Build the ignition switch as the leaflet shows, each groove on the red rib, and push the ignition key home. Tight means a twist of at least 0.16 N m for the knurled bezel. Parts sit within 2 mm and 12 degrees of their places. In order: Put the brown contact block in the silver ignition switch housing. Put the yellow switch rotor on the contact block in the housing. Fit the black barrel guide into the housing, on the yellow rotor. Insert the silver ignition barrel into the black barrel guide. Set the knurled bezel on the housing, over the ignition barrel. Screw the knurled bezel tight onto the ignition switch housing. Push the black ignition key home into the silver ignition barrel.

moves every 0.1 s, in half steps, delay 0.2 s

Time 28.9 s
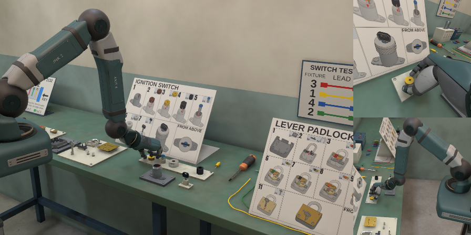C519 R472657598502580560600500497019t516523625i515571625m507543574e435530559

hold
Rt500506500i500495500
R501500498500500500500
Rt500506500i500494500
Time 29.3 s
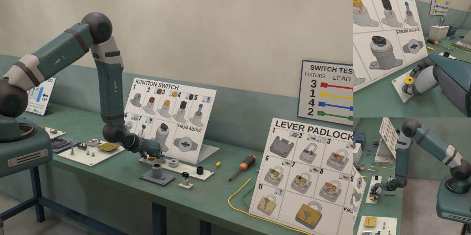C519 R472657598503579562600500496017t515524625i515570625m507543574e435530559

Rt499506500i500494500
R500500500t499501500i500499500
Rt500504499i501496499m500501499
R501500504484488499500t500504498m500500498
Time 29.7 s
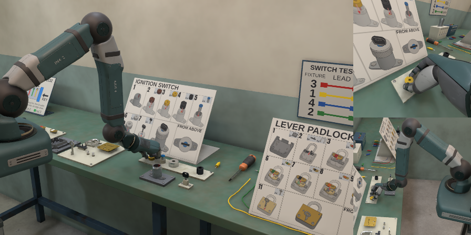C519 R473657598503579562600500495010t515529625i515565626m507543574e435530559

R502496507457466498500t500506498i501493498m500500497
R503494509442448493500i500494499m500500497
R502494509443442489500m500500497
R502496509450442487500
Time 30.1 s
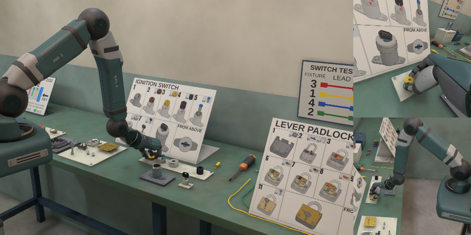C519 R473657598496589546599499510010t516529624i515565625m507543571e434527558

R500498508457442485500
R498498508462442480500
R496498507465442477500
R494500507468442474500
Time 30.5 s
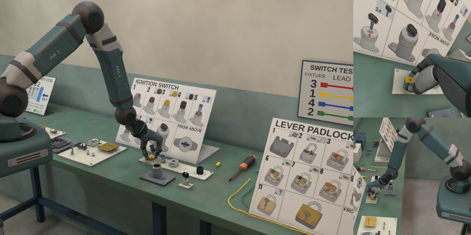C519 R473657598494599510587500550010t515529624i515565626m507543569e430522557

R493500504471442471500
R493500502478454475500
R496500501489476486500
hold
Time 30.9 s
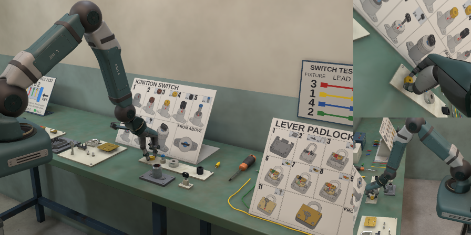C519 R472656599514599490560500580010t515529624i515565626m507543569e428521559

hold
R500502500500500500500t500504500i501495499
Rt500501500i500498500
Rt500499500i500501500
